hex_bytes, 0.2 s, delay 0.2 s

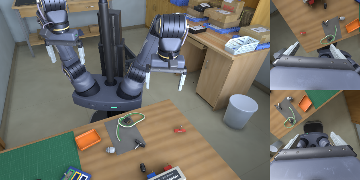R -268 360 639, 0 100 0, -100 0 9, 110. L 112 406 533, 0 100 0, -100 0 9, 110. Base. Camera 697, 1 63 78, 100 -1 0

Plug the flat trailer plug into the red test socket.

7F38057FC8008008000007F08057F88008008000008037FD802
